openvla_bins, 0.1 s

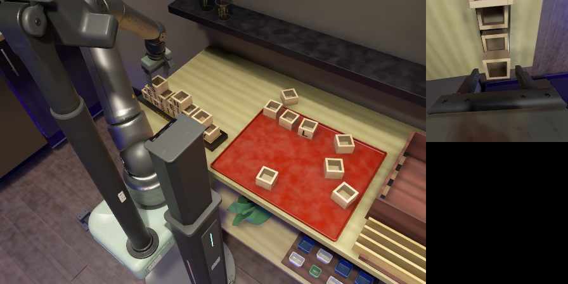R -218 -255 1341, -8 53 85, -68 59 -44, 74. Base. Camera 1795, -7 -64 -76

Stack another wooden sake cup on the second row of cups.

141 123 118 126 124 121 172 128 128 128
